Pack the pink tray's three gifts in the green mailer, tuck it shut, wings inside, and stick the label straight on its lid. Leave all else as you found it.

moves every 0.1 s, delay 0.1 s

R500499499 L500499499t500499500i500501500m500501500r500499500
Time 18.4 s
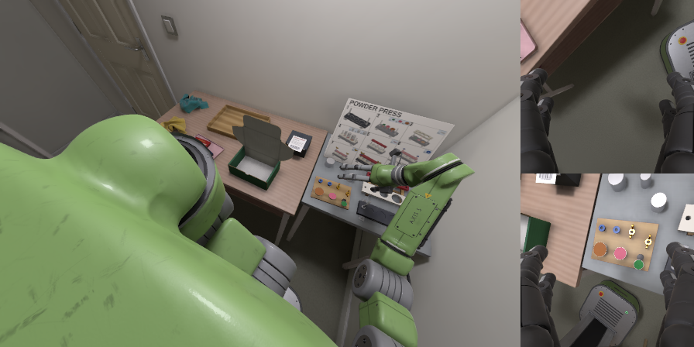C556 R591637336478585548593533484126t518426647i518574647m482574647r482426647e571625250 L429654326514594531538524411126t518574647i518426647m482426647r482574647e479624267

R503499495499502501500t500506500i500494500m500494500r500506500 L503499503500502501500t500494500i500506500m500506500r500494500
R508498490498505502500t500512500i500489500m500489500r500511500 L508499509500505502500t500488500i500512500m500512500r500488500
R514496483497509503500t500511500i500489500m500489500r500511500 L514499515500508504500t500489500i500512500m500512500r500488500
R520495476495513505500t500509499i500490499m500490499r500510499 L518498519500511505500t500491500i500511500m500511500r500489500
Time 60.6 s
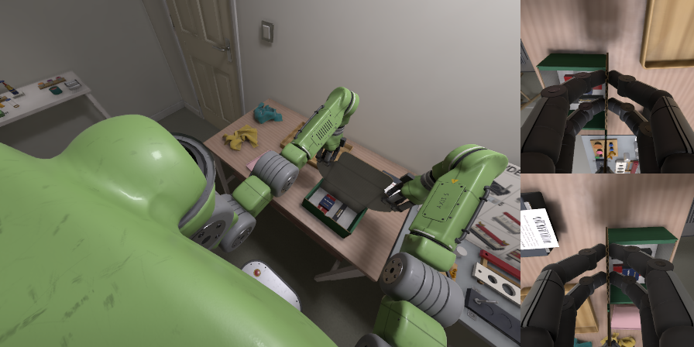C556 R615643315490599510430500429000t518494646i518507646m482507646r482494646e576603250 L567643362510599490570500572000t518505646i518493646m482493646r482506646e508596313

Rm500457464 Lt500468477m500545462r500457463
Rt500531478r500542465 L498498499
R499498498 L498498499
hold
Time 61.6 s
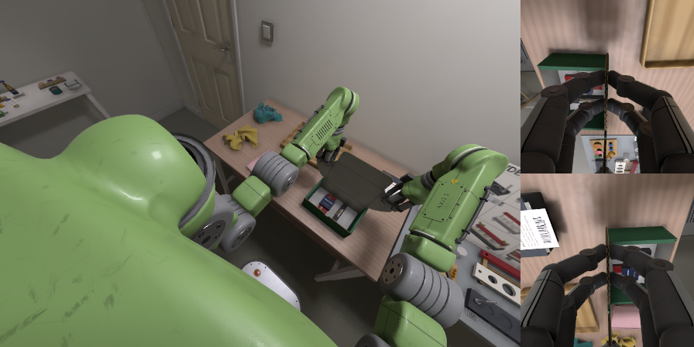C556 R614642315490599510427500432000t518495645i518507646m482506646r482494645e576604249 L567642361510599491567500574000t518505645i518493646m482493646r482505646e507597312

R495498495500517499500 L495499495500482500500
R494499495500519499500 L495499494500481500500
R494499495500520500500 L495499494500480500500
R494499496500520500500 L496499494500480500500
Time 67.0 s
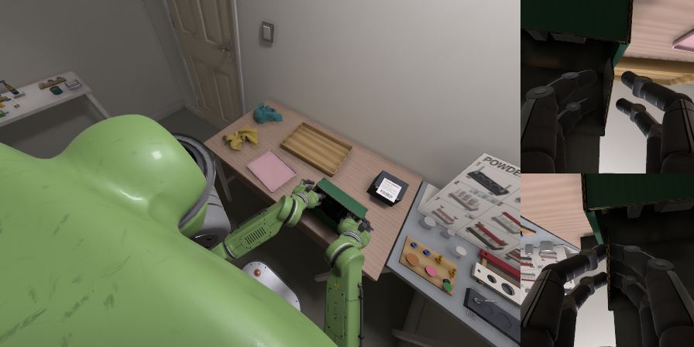C556 R589658303558556559433493574000t518495645i518507646m482506646r482495645e542642193 L555658336557556560424507565030t518525646i518479647m482478646r482521647e452641264

L486486487
L483483485t500498500
L482484488
L479489500
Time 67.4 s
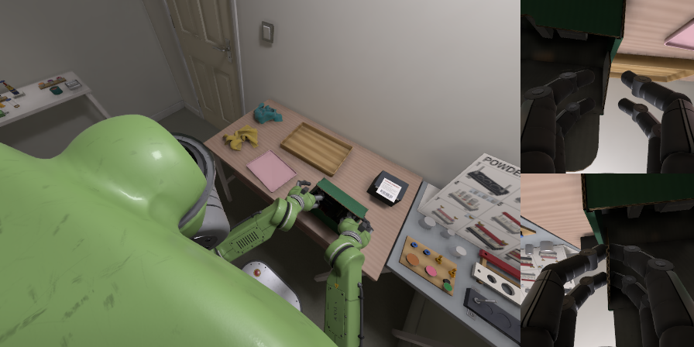C556 R589658303558556558433493574000t518495645i518507646m482506646r482495645e542642193 L548652331557556560424507565028t518522647i518478647m482478646r482522647e446638261

L476493513500500501500
L476492520498500503500
L479488521495500505500
L487483514492501509500
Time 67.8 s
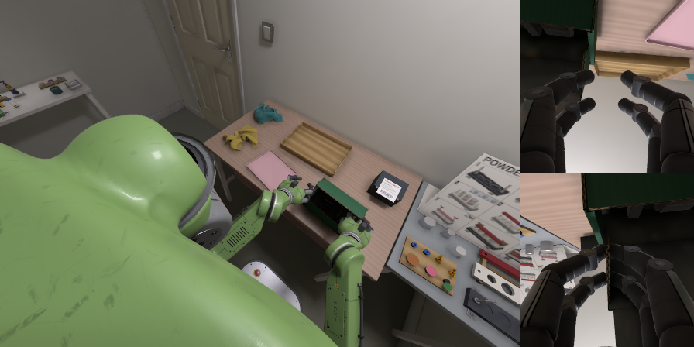C556 R589658303558556558433494574000t518495645i518507646m482506646r482495645e543642193 L538648338555560558424506565028t518522647i518478647m482478646r482522647e449637255

L494480507490502513500
L499480502488503514500
Re500501499 L501480500487502514500e537487534
L501479499487502514500
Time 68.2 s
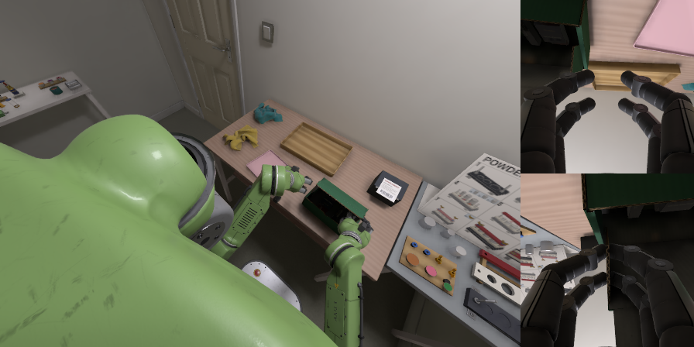C556 R589659303558556558433494574000t518495645i518507645m482506646r482495645e542642193 L536641339544578545426503567028t518522647i518478647m482478646r482522647e463635266

L502479498488502514500
L504480496488502514500
L508481492488502513500
L517486482492502509500
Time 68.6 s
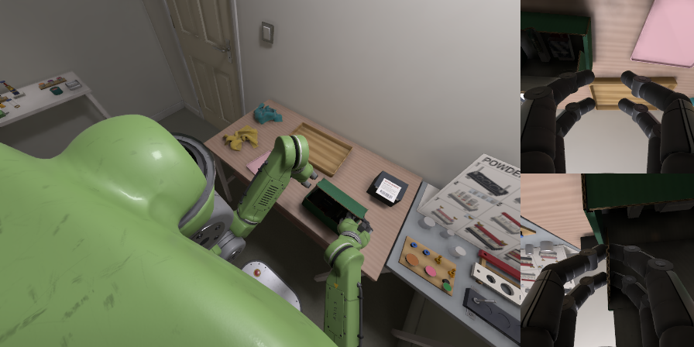C556 R589659303558556558433494574000t518495645i518507645m482506646r482495645e542642193 L538633337528592529428500569028t518522647i518478647m482478646r482522647e476623278

L526492473495501505500
L533498466
L536500463
L535501464
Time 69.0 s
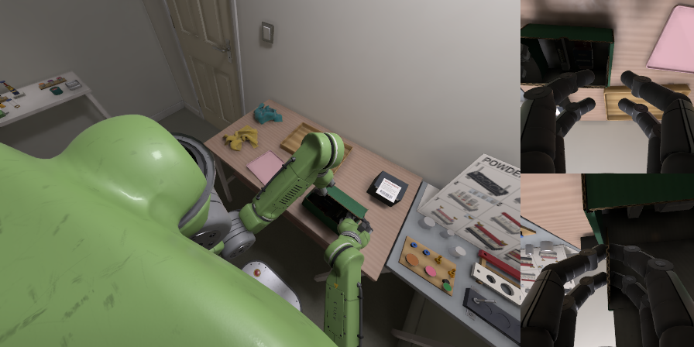C556 R589659303558556558433494574000t518495645i518507645m482506646r482495645e542642193 L551632324523594525428500570028t518522647i518478647m482478646r482522647e482619279

L531501467
L523500475
Re500501499 L515500483e507496498
L507500492
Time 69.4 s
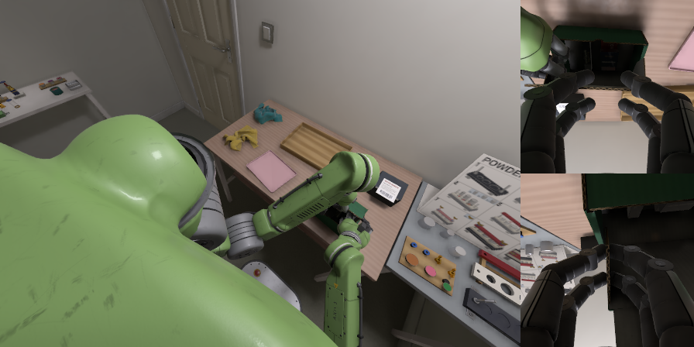C556 R589659303558556558433493574000t518495645i518507645m482506646r482495645e542643193 L561632313523594525428500570028t518522647i518478647m482478646r482522647e487618279

hold
hold
hold
hold
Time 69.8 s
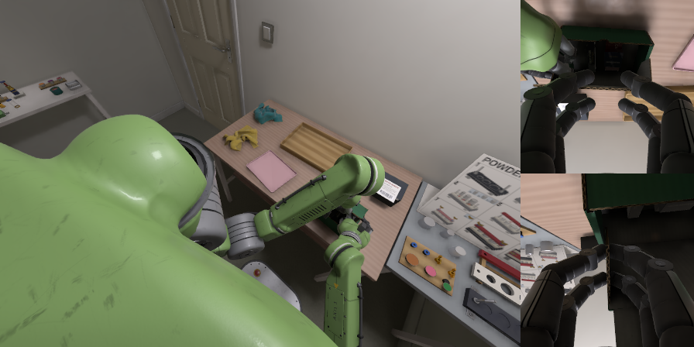C556 R589659303558556558433494574000t518495645i518507645m482506646r482495645e542643193 L562632313524594524428500570028t518522647i518478647m482478646r482522647e487618278

hold
hold
L500500500
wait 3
R500500499t500516491i500474484m500474484r500523486 L499504500500501500500
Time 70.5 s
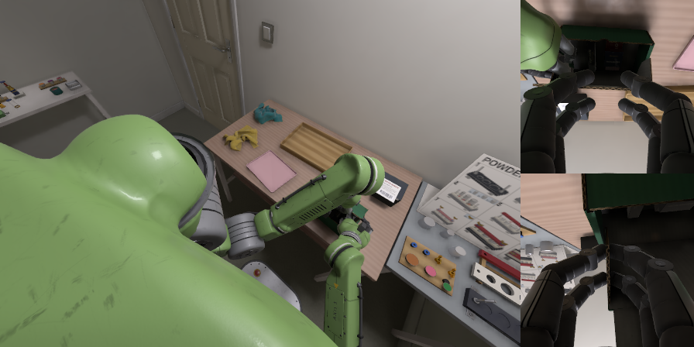C556 R589659303558556558433494574000t518495645i518507645m482506646r482495645e542643193 L562632313524594524428500570028t518522647i518478647m482478646r482522647e487618279

Rt500500501i500499500m500499500r500501500 L499507500500502500500
R500500499t500499500i500501500m500501500r500499500 L499508499500502500500
R500499499t500499500i500501500m500501500r500499500 L499506499
R500500499t500499498i500501499m500500499r500499499
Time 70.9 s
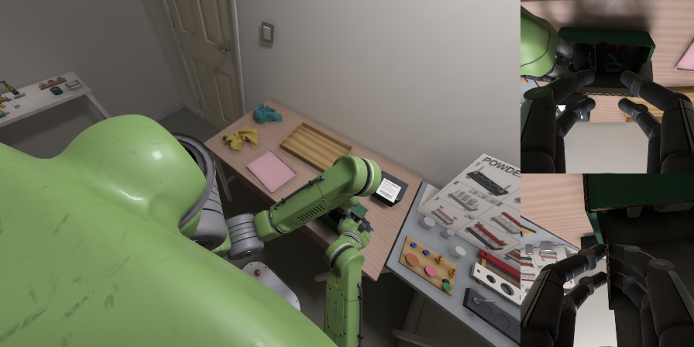C556 R590659303558556559433493574000t518492647i518508646m482509647r482493646e542643193 L562635313524594524430500572028t518522647i518478647m482478646r482522647e487620278

R500500499t500499499i500502499m500501499r500498499
Rt500492499i500509500m500508499r500491500
R499499499t500485500i500513501m500515500r500486501
R498498498i500512501m500513500
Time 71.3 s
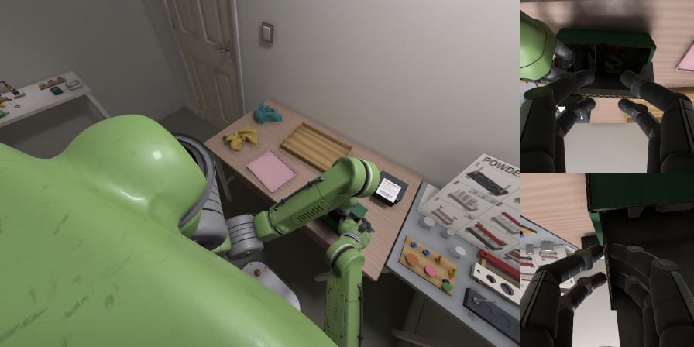C556 R590659303558556559433493574011t518486645i518513646m482514646r482488645e542643192 L562636313524594524430500572028t518522647i518478647m482478646r482522647e487620278

R496496496t500493501m500507501r500492501
R492491491t500499501
R487486487
R485483484m500499500
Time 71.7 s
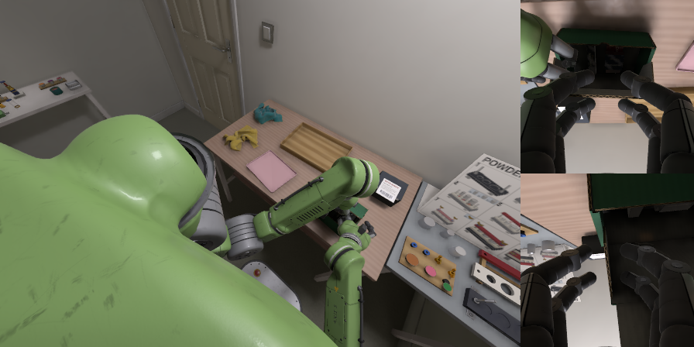C556 R588656300558556559433493574030t518476646i518523646m482524647r482478647e542642189 L562636313524594524430500572028t518522647i518478647m482478646r482522647e487620278

R488484482 Lr500501500
R500489478
R513494475 L499501499
R526498476499500501500 L496506496499500501500
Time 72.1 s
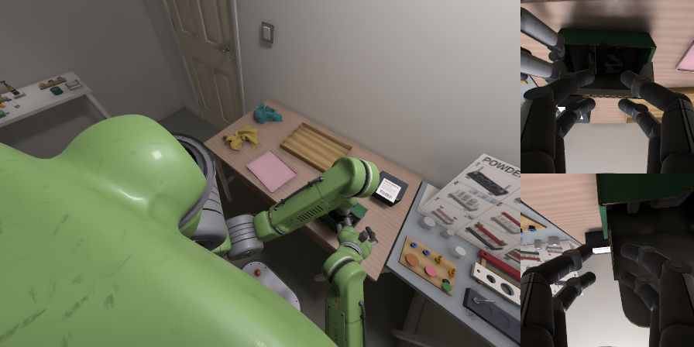C556 R586651292558556559432493573030t518477647i518523646m482523647r482477647e541639181 L562636313524594524430500572028t518522647i518478647m482478646r482522646e487620278

R535500482498499503500 L492513492499500502500
R537503503496497507500 L488520489498500503500
R535505525493494510500 L486526488496500503500
R534506538491492512500 L487531489496500504500
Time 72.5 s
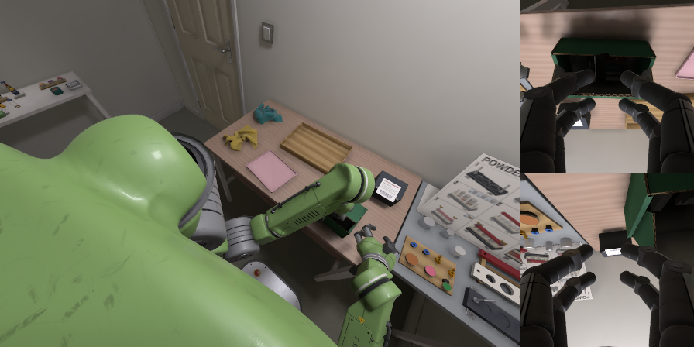C556 R600652290552563558431491571030t518477647i518523646m482523647r482477647e536641194 L559642310521595521430500572028t518522647i518478647m482478646r482522646e482624277

R533506540491492513500 L489533491496500504500
R530505540492492514500 L491534491496500504500
R524505539492492514500 L492532492496500504500
R512506539491492513500 L494527494497500503500r500500501
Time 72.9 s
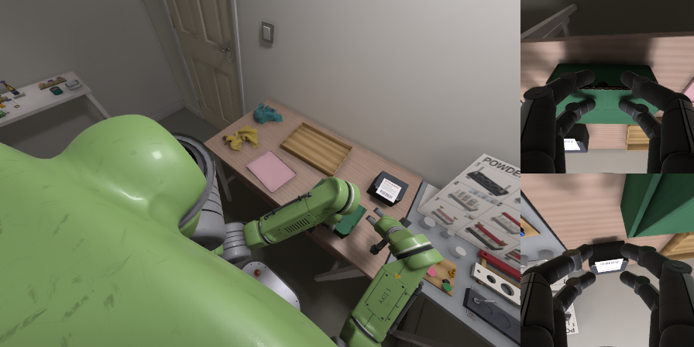C556 R613656306531578554425485564030t518477647i518523646m482523647r482477647e553639220 L554656305516597516430500572028t518522647i518478647m482478646r482522646e477629275

R498507540491493513500 L496520496498500502500
R485507541492493513500 L497510498
R477508541492492513500 L498503499
R473509541492492513500
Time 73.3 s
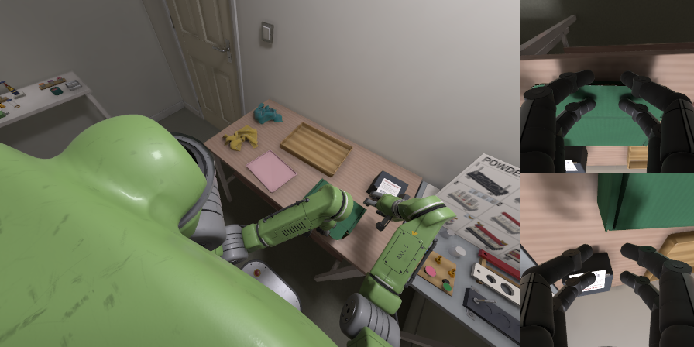C556 R610659324509589546421478558030t518477647i518523646m482523647r482477647e565632238 L552663304513598514430500572028t518522647i518478647m482478646r482522647e476631275

R473509541492492513500
R475508539493493513500
R478507535494494511500 Lr500500499
R483506525495495508500
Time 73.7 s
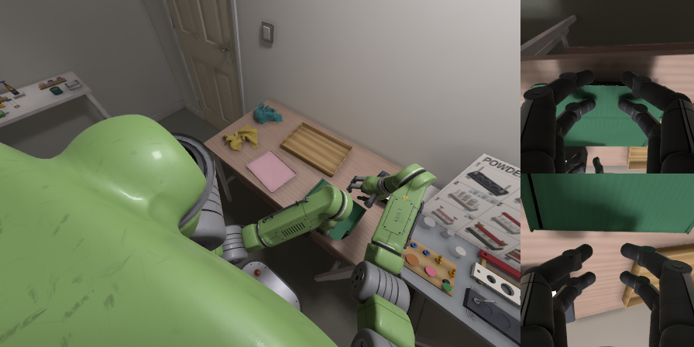C556 R599663341487593534420469552030t518477647i518523646m482523647r482477647e570622255 L552663304513598514430500572028t518522647i518478647m482478646r482522647e476631274

R489503516497497505500
R494501507499499503500
hold
hold
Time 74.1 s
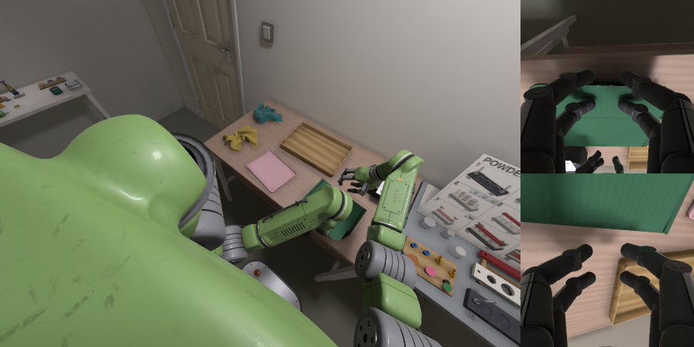C556 R594665347479593529420466550030t518477647i518523646m482523647r482477647e572617260 L552663303513598513430500572028t518522647i518478647m482478646r482522646e476631274

hold
R495505497500499500500 L498502497500499500500m500500501
R491510495500498500500 L496505495500498500500
R492510495 L496508495499499501500
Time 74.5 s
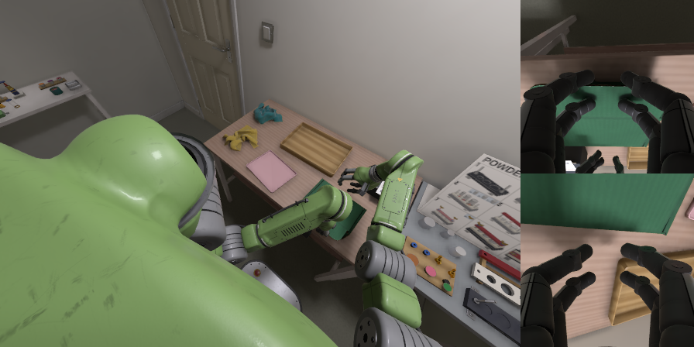C556 R593667346479593529420466550030t518477647i518523646m482523647r482477647e571619259 L552664303513598513429500571028t518522647i518478647m482478647r482522646e475632274

R496506497 L497509496m500499500
R498504498 L498513497499500501500
R499502498 L498518498499500501500
L498522499499500501500
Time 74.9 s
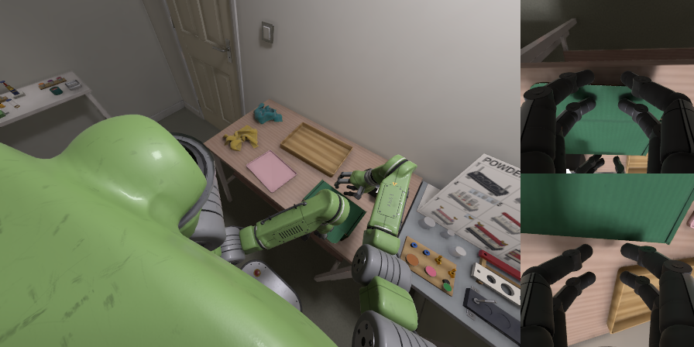C556 R592669345478593529420466549030t518477647i518523646m482523647r482477647e570620259 L551669302512599512429500571028t518522647i518478647m482479646r482522646e474634274

L499525499499500501500
L500526500m500498501r500500501
L500526500
R499502499 L500524501r500502501
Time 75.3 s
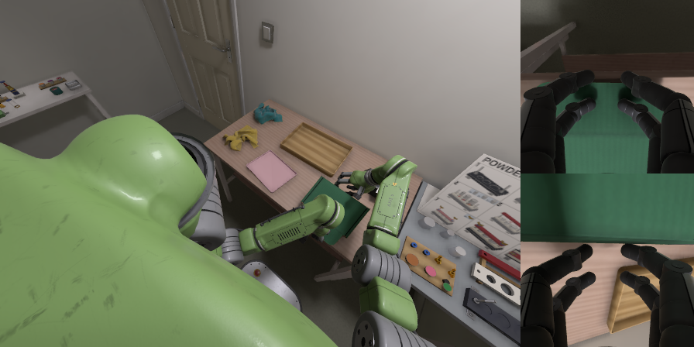C556 R592669346479593530420466549030t518477647i518523646m482523647r482477647e571620259 L551679302511599511429500570028t518522647i518478647m482478646r482520646e472637274

L500519501
L501511501500500499500r500504502
Ri500500501 L501503501501500499500
L502495502m500501500r500504502
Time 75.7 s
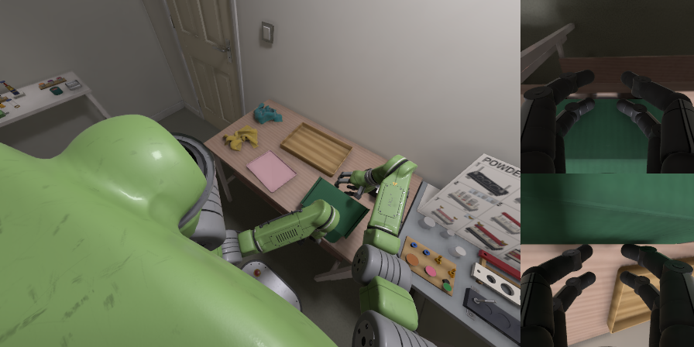C556 R592669346478593530420466549030t518477647i518523646m482523647r482477647e570620259 L551685302511599511429500570028t518522647i518478647m482477647r482520646e471638273

L502488503501500499500
R498500498 L505481505r500504501
L506476506
R498499498 L508474507
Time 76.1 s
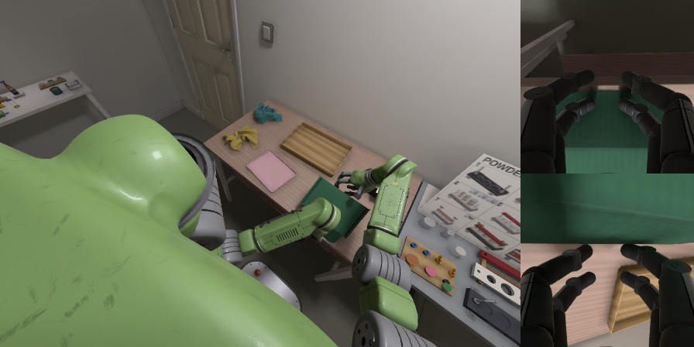C556 R592669345479593530420466549030t518477647i518523647m482523647r482477647e570620259 L552680303512599512429500570028t518522647i518478647m482478647r482523647e474637274

R498498498 L510472509
L513473512r500501500
R499499498 L515477515r500500499
L517484517
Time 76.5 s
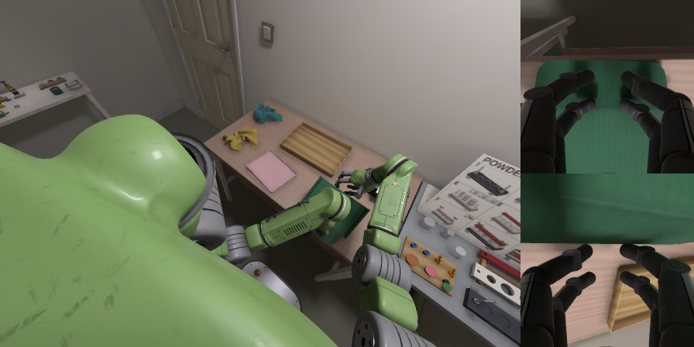C556 R592668345479593530420466549029t518477647i518522647m482523647r482477647e570620259 L556670307512599512429500570028t518522647i518478647m482478647r482524647e481633277

L517492517501500499500r500499500
L514502514
L510510509502500498500r500499500
L504515505r500499500
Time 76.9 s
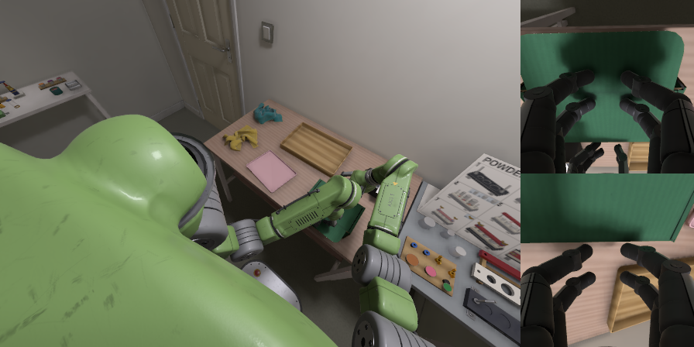C556 R592668345479593529420466549030t518476647i518523647m482523647r482477647e570620259 L563667314513598513429500570028t518522646i518478647m482478647r482523647e487633279

L500521501r500499500
Rt501504499 L499521500m500499501
Lt500498500i500504499m500503500r500497500
Rt502506499 L499521501t500493498i500510497m500509498r500490498
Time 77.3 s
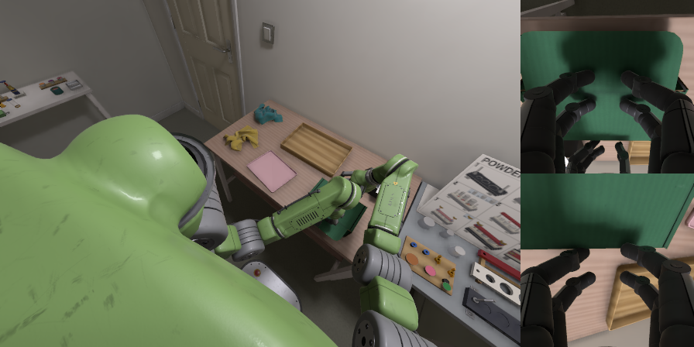C556 R593668346479593530419466548034t517473648i518523647m482523647r482477647e572620260 L565668316516597516429500570028t518522646i518478646m482479645r482524645e489634280

Rt502507498 Lt500488496i500518494m500517495r500483495
Rt502507498 Lt500484495i500520492m500522493r500478493
Rt502507498 L499518499498501501500i500513494m500517495r500483495
R497502501500499501500 L499511498t500494499i500502499m500504500r500494500
